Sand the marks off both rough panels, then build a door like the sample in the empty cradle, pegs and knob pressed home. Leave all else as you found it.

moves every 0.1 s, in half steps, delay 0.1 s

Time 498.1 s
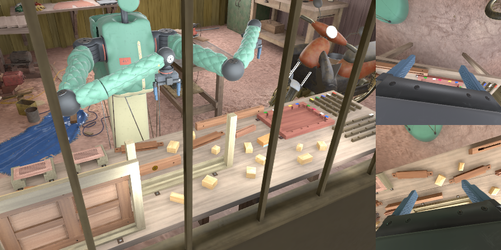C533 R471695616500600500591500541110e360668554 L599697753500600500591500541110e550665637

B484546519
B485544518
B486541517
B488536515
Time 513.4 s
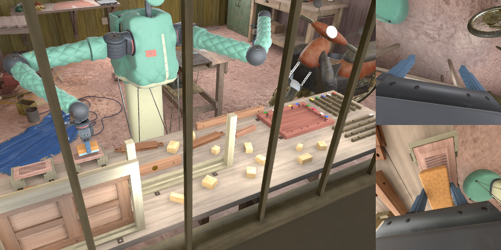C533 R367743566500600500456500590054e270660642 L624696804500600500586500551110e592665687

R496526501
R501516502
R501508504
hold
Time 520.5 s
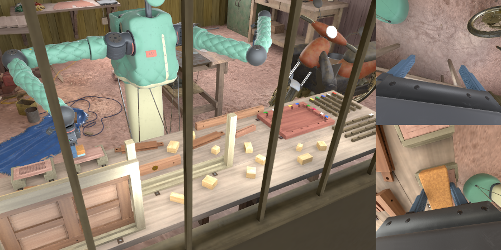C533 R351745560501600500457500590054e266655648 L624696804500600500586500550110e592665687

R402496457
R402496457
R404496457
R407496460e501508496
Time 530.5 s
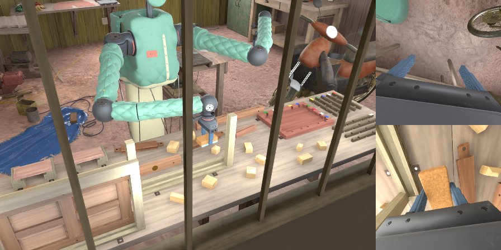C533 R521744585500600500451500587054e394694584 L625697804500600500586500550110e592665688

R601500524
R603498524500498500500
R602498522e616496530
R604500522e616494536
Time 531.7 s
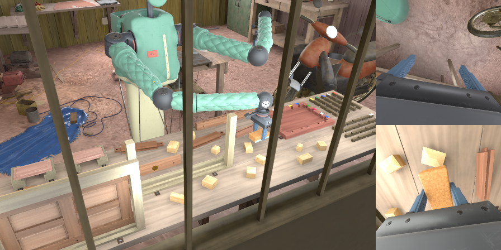C533 R591748600500600500448500586054e464691609 L625697804500600500586500550110e592665687

R553538511
R526546505
R506548500501500498500
R498536499
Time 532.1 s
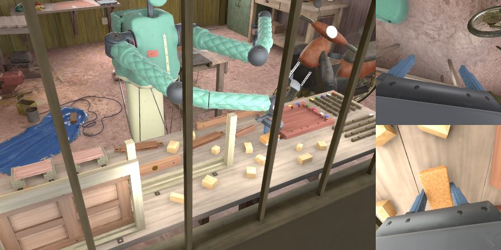C533 R605756603500600500448500585054e479691622 L625697804500600500586500550110e591664687

R496524499
R496512501
hold
hold
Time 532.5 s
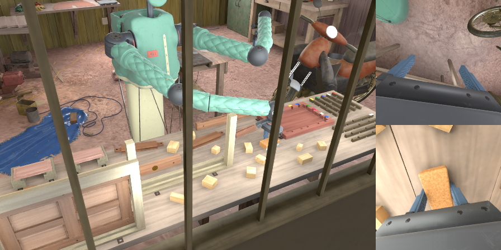C533 R605763603500600500448500585054e479694624 L625697804500600500586500550110e591664687

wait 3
R495500503
R495502503
R495496503
hold
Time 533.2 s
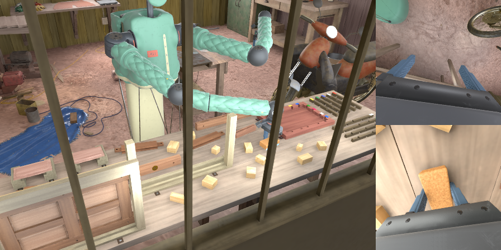C533 R605763603500600500448500585054e479694624 L625697804500600500586500550110e591665687

R496496501
hold
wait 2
R498496501500500500515
hold
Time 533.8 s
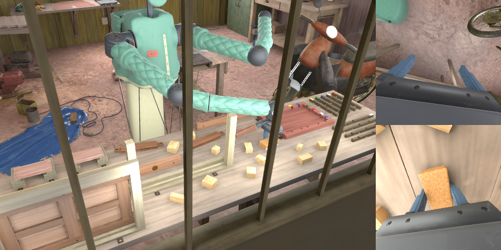C533 R605763603500600500448500585054e479694624 L625697804500600500586500550110e591665687

hold
hold
hold
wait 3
R496484501
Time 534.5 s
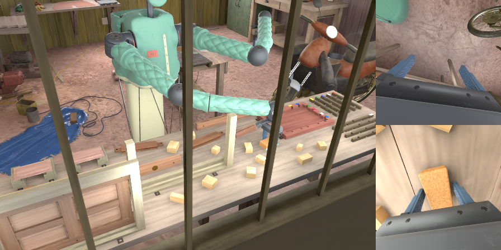C533 R605763603500600500448500585069e480694624 L625697804500600500586500550110e591664687

R495468503
R493450508
R489440516500500500471
R475442534
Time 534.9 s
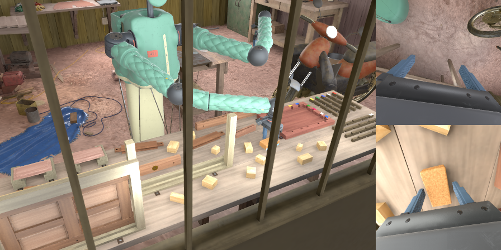C533 R605757603500600500448500585069e478692622 L625697804500600500586500550110e591664687

R463452556500502500500
R452470571e469510476
R447478582502502501500e467516478
R444484586502502501500e468522482
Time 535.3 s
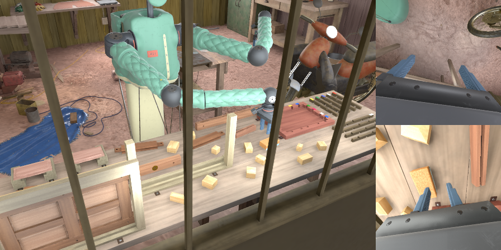C533 R598747614500600499448501586040e470692614 L625697804500600500586500550110e591664687

R441488589502502501500e471526485
R439492588500504500500e474524488
R439496588
R439498588502504501500
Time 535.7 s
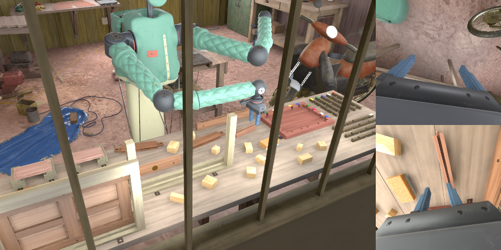C533 R586745632501600499450501587040e461696608 L625697804500600500586500550110e592665687

R437502588
R437506586501504502500
R436508583501504502500
R439510578502504501500e487528502
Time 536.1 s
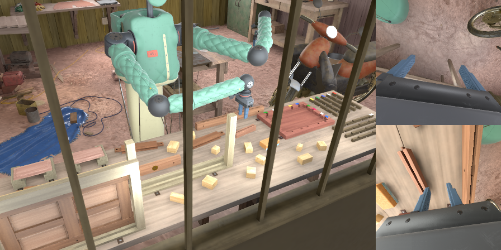C533 R572746651500600500453501588040e454703607 L625697804500600500586500550110e591665687

R445512573500506500500
R457508554500506500500
R471504535
R485502516
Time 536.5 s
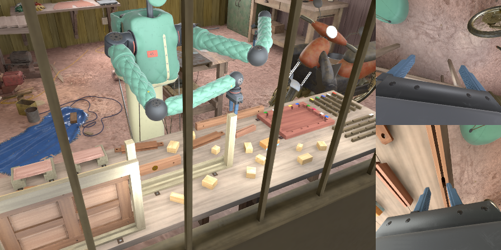C533 R561748666501600499456501590040e451708606 L625697804500600500586500550110e591665687

hold
hold
R498496501
hold
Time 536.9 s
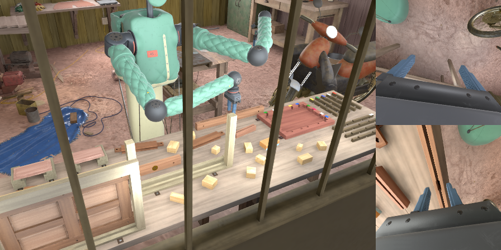C533 R560749668500600500456500590040e450709607 L625697804500600500586500550110e591665687

hold
R496496501
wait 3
R498504501
R498512501500502500500
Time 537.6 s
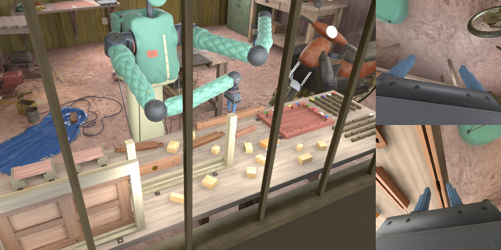C533 R559748668500600500456500590040e450709607 L625697804500600500586500550110e591665687

R498524501
R498532501
R498534501
R499530502
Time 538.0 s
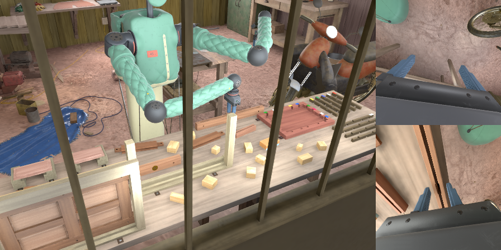C533 R559754668500600500457500590040e449711607 L625697804500600500586500550110e591665687

R499520502
R498512501
R496504499
hold
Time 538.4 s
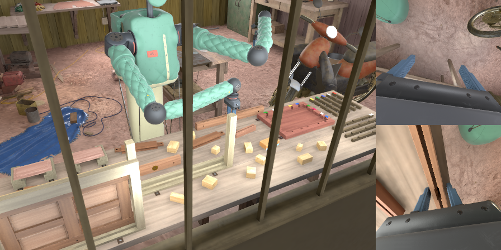C533 R560759668500600500457500590040e449714608 L625697804500600500586500550110e591665687

R498498501
R498498501500500500460
hold
hold
hold
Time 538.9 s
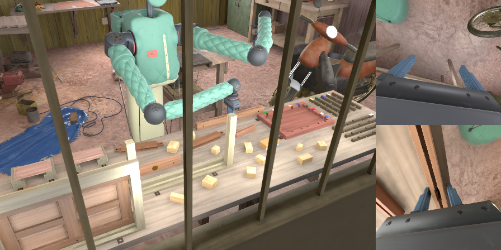C533 R560760668500600500457500590034e449714608 L625697804500600500586500550110e591665687

R498496501
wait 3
R498486501
R498474501
R498454499
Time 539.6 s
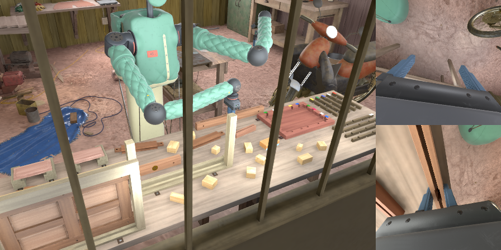C533 R559759668500600500457500590026e449714608 L625697804500600500586500550110e591665687

R495440494
R485438479
R473448459
R460462438e456476466
